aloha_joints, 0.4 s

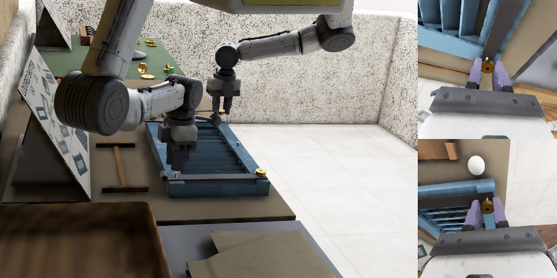R joints 33 39 -72 96 45 -74 -109, 406 -203 880, 0 0 -100, -26 -97 0, 24. L joints -23 33 -53 126 -1 -87 140, 90 136 884, 0 0 -100, -99 17 0, 24. Torso joints 558. Base. Camera -943 767 1412, 77 -53 -36, -54 -84 9
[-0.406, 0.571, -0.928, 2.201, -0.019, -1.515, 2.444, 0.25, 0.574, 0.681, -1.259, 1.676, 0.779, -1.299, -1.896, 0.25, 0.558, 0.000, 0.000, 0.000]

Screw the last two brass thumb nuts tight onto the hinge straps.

[-0.404, 0.570, -0.928, 2.192, -0.018, -1.507, 2.441, 0.00, 0.572, 0.678, -1.261, 1.672, 0.776, -1.296, -1.896, 0.00, 0.558, 0.000, 0.000, 0.000]
